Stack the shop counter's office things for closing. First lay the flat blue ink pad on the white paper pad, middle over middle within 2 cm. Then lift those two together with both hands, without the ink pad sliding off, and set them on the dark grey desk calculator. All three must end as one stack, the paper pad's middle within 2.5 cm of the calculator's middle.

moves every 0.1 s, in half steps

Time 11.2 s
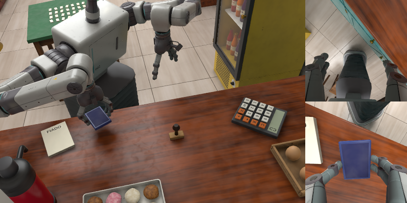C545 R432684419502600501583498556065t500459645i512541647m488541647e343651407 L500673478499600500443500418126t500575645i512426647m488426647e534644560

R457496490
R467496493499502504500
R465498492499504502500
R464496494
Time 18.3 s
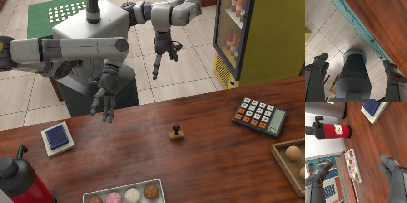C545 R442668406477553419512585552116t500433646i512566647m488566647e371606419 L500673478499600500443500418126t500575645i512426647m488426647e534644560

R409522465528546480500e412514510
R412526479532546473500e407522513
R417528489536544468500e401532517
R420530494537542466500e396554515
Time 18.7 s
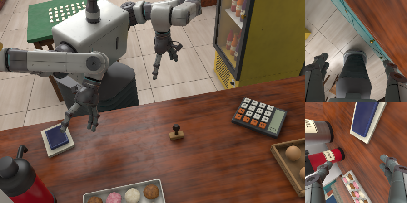C545 R420675399464577447549564560116t500433646i512566647m488566647e348612422 L500673478499600500443500418126t500575645i512426647m488426647e534644560

R430526500534536467500e403560518
R438524502532530469500e414544534
R442520503529526472500e425514559
R437524510532524469500e425500582
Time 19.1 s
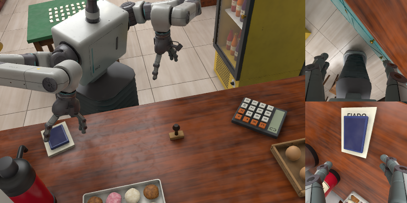C545 R406682399476594476575533557116t500433646i512566647m488566647e328621431 L500673478499600500443500418126t500575645i512426647m488426647e534644560

R436526514533522465500
R445526517528518467500e432540563
R464528519519512475500e454538541
R483526513511508485500e478522522
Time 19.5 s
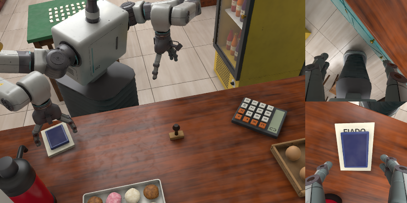C545 R396687402497600497586505551116t500433646i512566647m488566647e313627447 L500673478499600500443500418126t500575645i512426647m488426647e534644560

R496520507
R500510506
R499500504
hold
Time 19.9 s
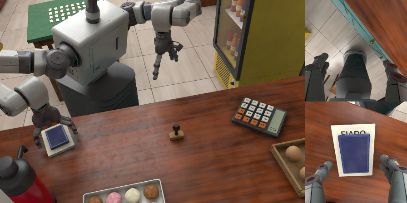C545 R395691403501600500587500549116t500433646i512566647m488566647e312628449 L500673478499600500443500418126t500575645i512426647m488426647e534645560

hold
hold
hold
R499500502500502500500
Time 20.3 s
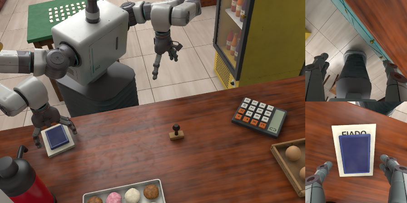C545 R395691403500600500587500549116t500433646i512566647m488566647e312628449 L500673478499600500443500418126t500575645i512426647m488426647e534645560

R497504501t500501500
R497510501t500504501i500498501m500498501
R499514502t500502500i500499500m500499500
R499512502t500502500
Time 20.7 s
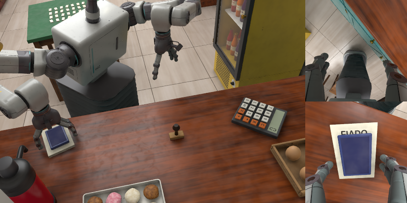C545 R395694403500600500588500548113t500435646i512565647m488565647e312628448 L500673478499600500443500418126t500575645i512426647m488426647e534645560

R499508502t500506501i500495501m500495501
R499504504t500503499i500497499m500497499
R499502504t500502499i500497499m500497499
Rt500500499i500498499m500498499
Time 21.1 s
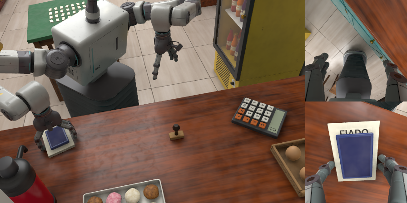C545 R395696403500600500588500548105t500439646i512561647m488561647e312628448 L500673478499600500443500418126t500575645i512426647m488426647e534645560

Rt500504501i500497501m500496501
Rt500499500i500498500m500498500
Rt500505500i500496500m500495500
Rt500503499
Ri500496500m500496500
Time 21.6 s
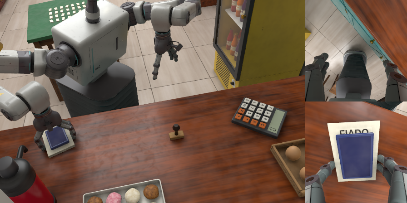C545 R395696403500600500588500548098t500441646i512557647m488557647e312628448 L500673478499600500443500418126t500575645i512426647m488426647e534645560

Rt500501500i500499500m500498500
Rt500509502i500493501m500493501
Rt500517502i500488501m500488501
Rt500519501i500486501m500486501
Rt500520500i500485500m500484500
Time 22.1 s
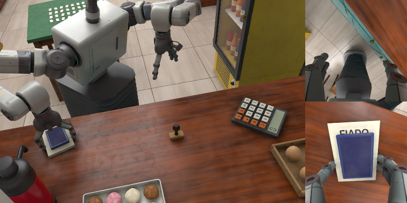C545 R395696403500600500588500548095t500443646i512555647m488555647e312628448 L500673478499600500443500418126t500575645i512426647m488426647e534645560

hold
hold
hold
R502498505500498500500
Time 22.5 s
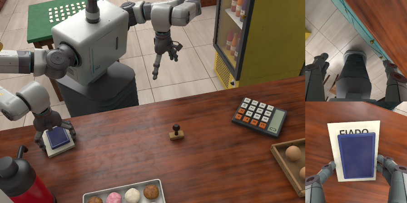C545 R395696403500600500587500548094t500443646i512555647m488555647e312628448 L500673478499600500443500418126t500575645i512426647m488426647e534645560

R506498506500492500500
R513498506501486498500
R518498508501480498500
R524498510500472500500
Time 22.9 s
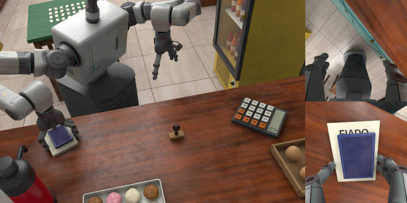C545 R398696404500600500581500559094t500443646i512555647m488554647e313629446 L500673478499600500443500418126t500575645i512426647m488426647e534645560

R529498514500464500500
R535498516500458500500e515524455
R537498517500456500500e519528451
R538498517500454500500e521526450
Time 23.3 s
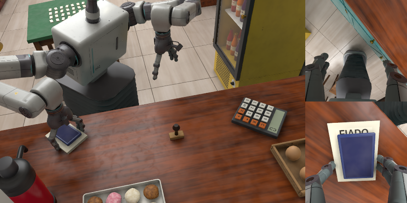C545 R405696406500600500562500578094t500443646i512555647m488554647e316633438 L500673478499600500443500418126t500575645i512426647m488426647e534645560

R540498518501452498500e523526451
R538498519501450498500e528530450
R538498519500452500500
R538498519500452500500
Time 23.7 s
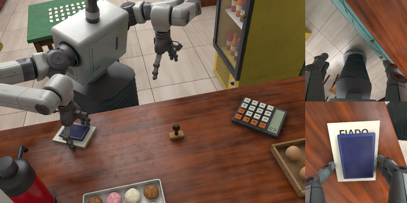C545 R414696410500600500525500597094t500443646i512555647m488554647e321639428 L500673478499600500443500418126t500575645i512426647m488426647e534644560

R536498519500452500500
R536498519500452500500
R536498519500452500500
R535498520501452498500
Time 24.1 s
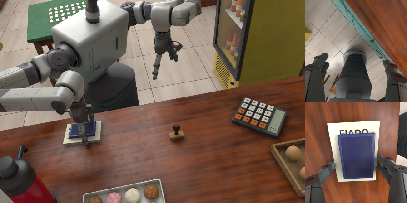C545 R422696414500600500489500599094t500443646i512555647m488554647e328647418 L500673478499600500443500418126t500575645i512426647m488426647e534644560

R533498520501452498500
R533498520500450500500
R533498520500452500500
R531498519500454500500
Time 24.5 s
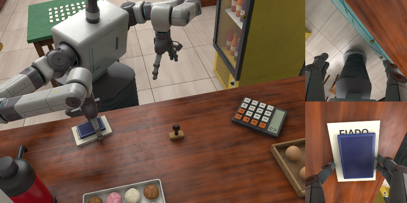C545 R430696418500600500454500589094t500443646i512555647m488554647e338657409 L500673478499600500443500418126t500575645i512426647m488426647e534644560

R528498516500458500500
R525498515500464500500
R521498513500470500500
R516498510500474500500
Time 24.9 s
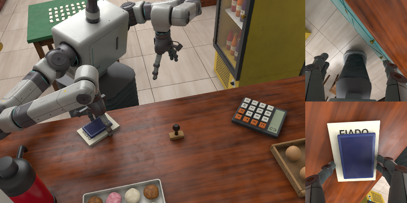C545 R435696420500600500434500575094t500443646i512555647m488555647e347667404 L500673478499600500443500418126t500575645i512426647m488426647e534644560

R512498508500478500500
R508498507500486500500
R506498506499492502500t500515501i500489501m500489501
R502498505499496502500t500505500i500496500m500496500
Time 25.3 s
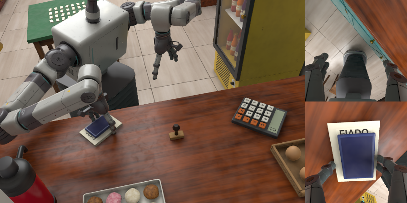C545 R437696421499600500426500567095t500443646i512555647m488555647e351671403 L500673478499600500443500418126t500575645i512426647m488426647e534644560

R501498504500498500500t500499500i500501500m500501500
Rt500499500i500501500m500501500
Rt500498500i500502500m500502500
Rt500498500i500502500m500502500
Rt500495500i500505500m500505500
Rt500495500i500506500m500506500
